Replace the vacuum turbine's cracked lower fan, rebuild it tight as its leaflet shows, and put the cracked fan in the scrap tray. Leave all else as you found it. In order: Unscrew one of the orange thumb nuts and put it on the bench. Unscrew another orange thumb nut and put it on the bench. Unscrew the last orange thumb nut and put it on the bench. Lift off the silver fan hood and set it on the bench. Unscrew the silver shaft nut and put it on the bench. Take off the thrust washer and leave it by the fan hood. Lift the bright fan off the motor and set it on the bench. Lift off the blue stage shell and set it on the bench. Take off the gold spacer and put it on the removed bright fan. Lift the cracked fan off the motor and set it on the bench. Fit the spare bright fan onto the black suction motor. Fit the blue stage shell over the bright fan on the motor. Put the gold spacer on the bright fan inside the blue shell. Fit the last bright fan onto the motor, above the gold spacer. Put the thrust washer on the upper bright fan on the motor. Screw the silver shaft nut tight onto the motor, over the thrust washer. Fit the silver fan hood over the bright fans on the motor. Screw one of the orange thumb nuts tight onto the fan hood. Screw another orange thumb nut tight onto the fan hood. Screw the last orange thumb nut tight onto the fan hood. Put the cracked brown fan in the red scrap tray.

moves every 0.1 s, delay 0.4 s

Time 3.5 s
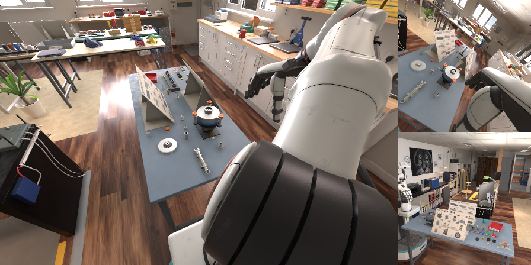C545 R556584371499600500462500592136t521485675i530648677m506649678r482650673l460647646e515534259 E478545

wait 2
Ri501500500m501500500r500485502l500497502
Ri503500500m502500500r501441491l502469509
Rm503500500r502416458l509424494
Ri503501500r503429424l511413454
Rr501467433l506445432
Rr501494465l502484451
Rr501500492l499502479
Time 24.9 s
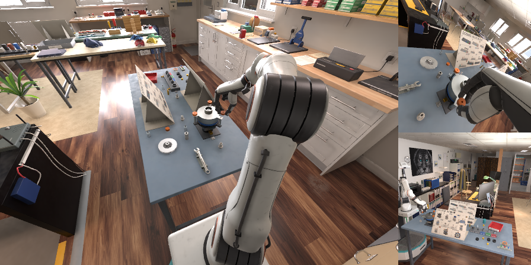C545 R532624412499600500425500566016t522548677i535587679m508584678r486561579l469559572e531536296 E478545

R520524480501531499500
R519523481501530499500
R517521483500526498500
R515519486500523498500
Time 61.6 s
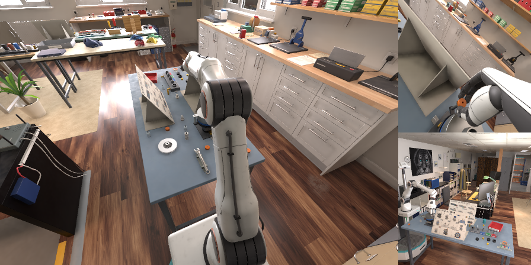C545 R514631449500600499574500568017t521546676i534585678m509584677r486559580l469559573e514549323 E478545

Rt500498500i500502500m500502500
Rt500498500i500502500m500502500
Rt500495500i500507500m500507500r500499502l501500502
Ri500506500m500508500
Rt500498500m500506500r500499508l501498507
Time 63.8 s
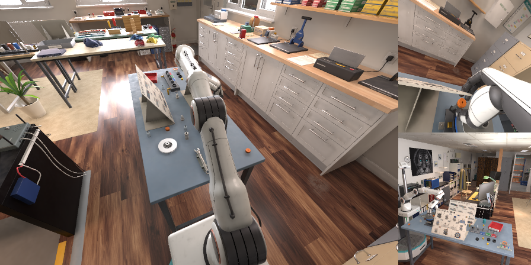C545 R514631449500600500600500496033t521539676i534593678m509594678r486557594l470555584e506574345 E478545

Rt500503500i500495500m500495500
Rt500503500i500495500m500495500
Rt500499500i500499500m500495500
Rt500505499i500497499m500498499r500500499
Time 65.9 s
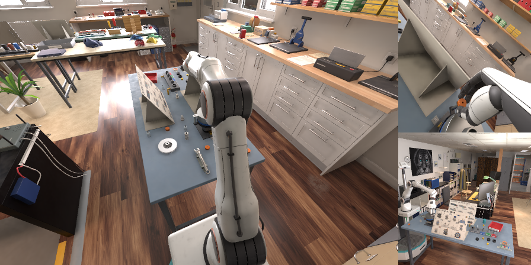C545 R514631449500600500574500568017t521546676i534584678m509584678r486560580l469559573e514549323 E478545

Rt500499500i500502500m500502500
Rt500498500i500502500m500502500l501500500
Rt500496500i500504500m500504500
Rt500494500i500507500m500508500r500499506l501498505
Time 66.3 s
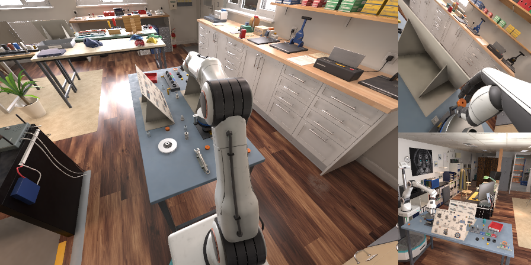C545 R514631449500600500574500568020t521544676i534586678m509586678r486559580l468559573e513549323 E478545

Rt500497500m500506500r499499505l500499505
Rr499498510l500499504
Ri500501500l501497504
R501499499500512500500r500499506l502498505
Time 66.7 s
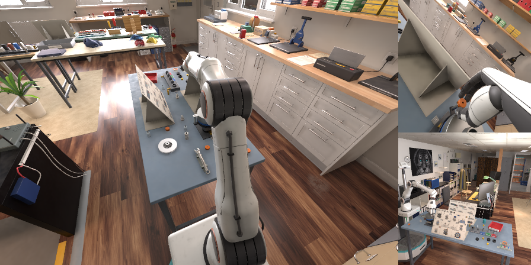C545 R514631449500600500574500568028t521541676i534590678m509590678r487559581l469558574e514549323 E478545

R501499499500528500500r500500503l501498504
R500500499500536500500r500500502l501500503
R500500499500533500500l500500502
R500500499499529500500l500501502
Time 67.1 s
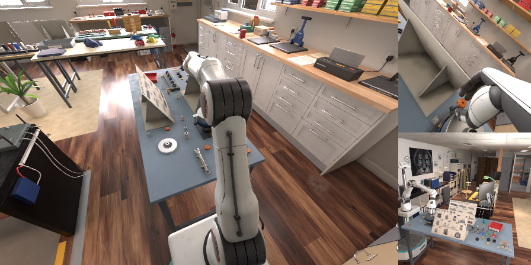C545 R514631449500600500578500562033t521539676i534594678m509594678r486557591l470555581e513551324 E478545

R500500499499527500500
R500501499499523500500
R500501498499513500500
Rr500500501
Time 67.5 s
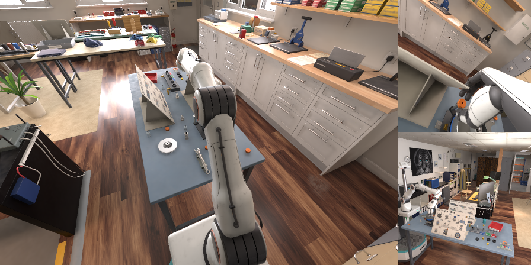C545 R514630449500600501598500518033t521539676i534594678m509594678r486557593l470555584e508563337 E478545

R501499498499501500500
hold
hold
Rt501503500i500496500m500496500
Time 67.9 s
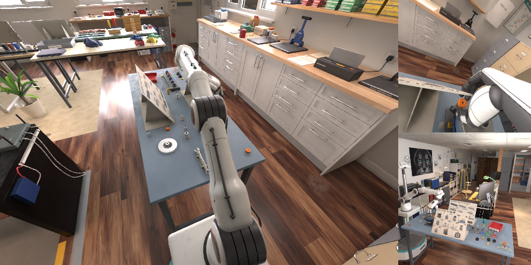C545 R514631449500600500600500496033t521539676i534594678m509594678r486557593l470555585e506574344 E478545

Rt501504500i500494500m500495500
Rt500504500m500495500
Rt500504500i500494500m500495500
Rt500503500i500494500m500495500
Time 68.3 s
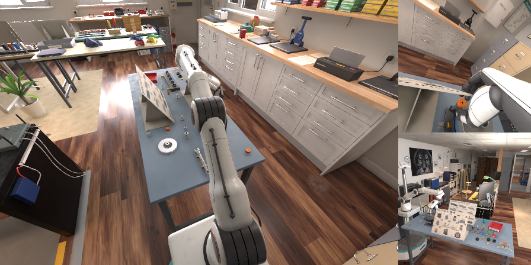C545 R514631449500600500600500496032t521540676i534593678m509593678r486557594l470556585e506575345 E478545

Rt500504500i500494500m500495500
Rt500499500i500500499m500495500
Rt500501500i499497499m500499500
Rt501512497i498492498m500495498r500501498l501500498
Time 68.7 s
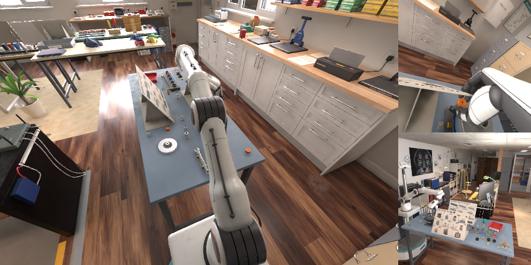C545 R514631449500600500600500496021t521544677i534586679m509586678r486557594l470556585e506575345 E478545

Rt502522494i498487497m499492496r500500496l501500496
R500499499500497500500r500500496l501501496
R501499499500488500500t503520494i498488496m499490496r500500496l501501496
R501499499500479500500r500500496l501501496
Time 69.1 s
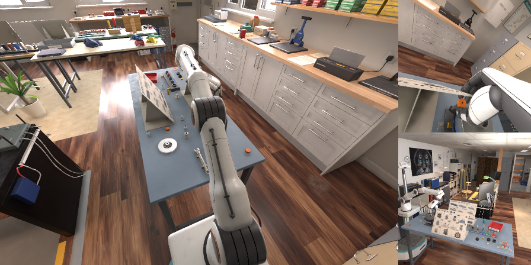C545 R514631449500600500600500496019t521544677i534585678m509584678r486557594l470556584e506575345 E478545

R501499499500476500500t504522493i497487495m500489495r500501496
R500499499501474500500t504527491i497485495m500488494r500501496l500501497
R500499499501470500500t504528491m500487494r500501496l500501497
R501499498501465501500r500501496l500501497
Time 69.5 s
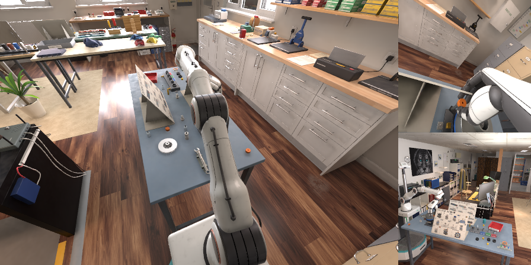C545 R514631449500600499599500513016t520546676i534583679m508583678r486557588l470557579e507567340 E478545

R501498498501468501500t505528490r500501496l500501497
R500496498502483500500
R500495499r499502498l500501498
hold
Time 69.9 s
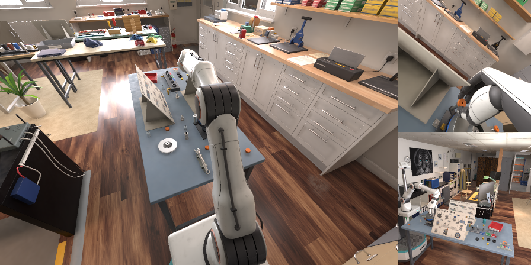C545 R514631449501600499583500556016t520546677i535583679m509583678r486558583l470558575e512553327 E478545

R501498499500500501500t503522493i497487495m499490495r499502498l500501499
Rt503519494i497488496m499491496r500502499
hold
R500496499
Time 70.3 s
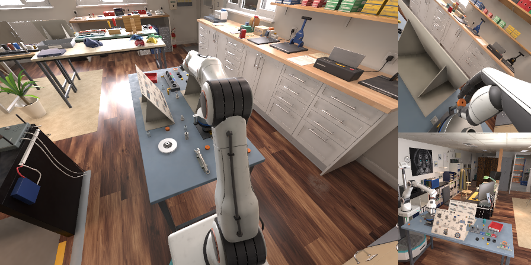C545 R514630449501600500574499568016t521546676i535583679m509583678r486559580l469559573e514549322 E478545

R501488498
R502483494
R505484487500502500500
R510488478500503500500
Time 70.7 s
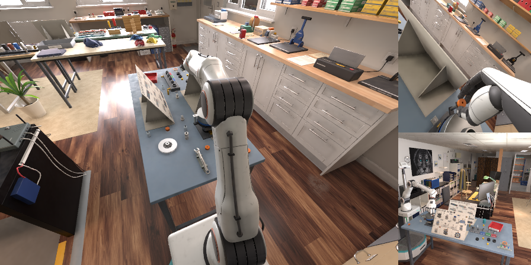C545 R514629449500600500573500568016t521546676i534584679m509583678r486561579l469560572e514549322 E478545

R514490469500504500500t504521494i497487496
R518493460500506500500
R521497453499507500500t504524492i497486495m499489495
R523500449499507499500t504527491i497484494m499488495
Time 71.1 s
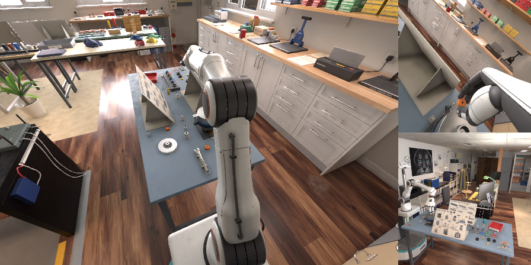C545 R517623443500600500575500566016t521546676i534584679m509583678r486561579l469560572e515545317 E478545

R524504448499507499500t504528491
R523509450499507500500
R521517454498507500500
R519526457498506500500
